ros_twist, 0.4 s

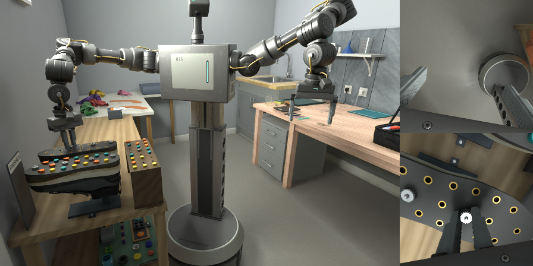R 572 -354 203, 0 0 -100, 96 -27 0, 16. L 366 517 327, 0 0 -100, 0 -100 0, 110. Base. Camera 1236 421 569, -89 -31 -34, -33 95 -1

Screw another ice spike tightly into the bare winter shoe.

right_twist: {linear: {x: 0.001, y: 0.001, z: 0.001}, angular: {x: 0.00, y: 0.01, z: -2.07}}
right_gripper: {position: 0.000}
left_twist: {linear: {x: 0.000, y: 0.000, z: 0.000}, angular: {x: 0.00, y: 0.00, z: 0.00}}
left_gripper: {position: 0.110}
cmd_vel: {linear: {x: 0.000, y: 0.000}, angular: {z: 0.000}}
